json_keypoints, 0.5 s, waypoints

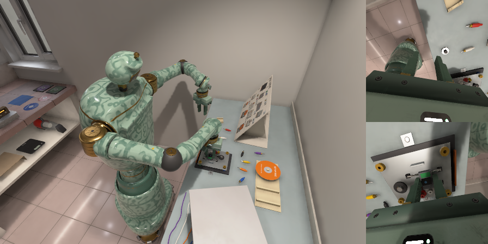R 501 49 44, 0 0 -100, -100 0 0, 27. L 393 313 133, 1 1 -100, 87 -50 0, 38. Base. Camera 617 -654 857, -27 73 -63, 95 31 -5
{"right": {"points": [501.1, 49.1, 163.5, 524.1, 49.3, 43.4, 477.2, 49.2, 43.6]}, "left": {"points": [391.9, 312.0, 252.8, 418.0, 298.3, 132.9, 367.5, 327.1, 132.7]}, "base": [0.0, 0.0, 0.000]}

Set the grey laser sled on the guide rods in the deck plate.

{"right": {"points": [500.6, 49.3, 163.0, 531.1, 49.5, 42.8, 469.2, 49.4, 43.1]}, "left": {"points": [391.7, 311.8, 253.0, 417.9, 298.1, 133.1, 367.4, 326.9, 132.9]}, "base": [-0.1, -0.1, 0.000]}
